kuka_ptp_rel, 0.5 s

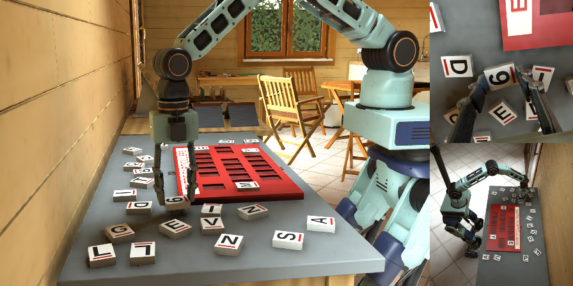R joints -14 55 7 75 -7 51 103, 604 189 37, -1 0 -100, -99 -17 1, 53. Torso joints 371. Base. Camera 624 1071 359, -12 -97 -23, -99 12 0

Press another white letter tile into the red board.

PTP_REL {A1 9.63, A2 -9.67, A3 1.38, A4 14.44, A5 -0.34, A6 -4.58, A7 -5.63}
GRIP(43.9)
SET_torso({t1 -1.4})
